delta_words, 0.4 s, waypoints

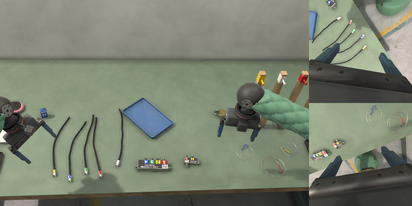R 368 1070 836, 0 100 0, 99 0 -12, 110. L -322 1081 759, 46 89 0, -63 33 -71, 110. Camera 2099, 5 74 67, 100 -7 0

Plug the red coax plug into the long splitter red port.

R right 0 tipaway 0 L right 17 down 41 away 43 tipnear 13 ccw 20 tipright 12
